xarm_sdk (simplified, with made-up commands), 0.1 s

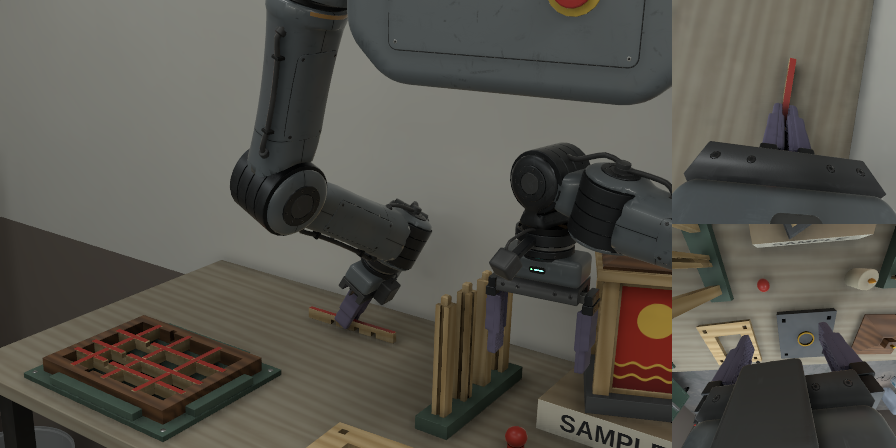R 121 16 178, 0 0 -100, 0 -100 0, 94. L 397 431 21, 6 50 -87, 99 -11 0, 8. Base. Camera -860 -285 660, 82 48 -31, 51 -86 0
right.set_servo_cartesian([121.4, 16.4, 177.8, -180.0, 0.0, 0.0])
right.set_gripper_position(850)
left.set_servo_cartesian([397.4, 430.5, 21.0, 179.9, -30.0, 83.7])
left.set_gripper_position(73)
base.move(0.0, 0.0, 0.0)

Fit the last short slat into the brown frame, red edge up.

right.set_servo_cartesian([121.2, 16.2, 177.8, -180.0, 0.0, 0.0])
left.set_servo_cartesian([397.4, 430.6, 25.5, 179.9, -30.0, 83.6])
left.set_gripper_position(0)
base.move(-0.1, 0.0, 0.0)
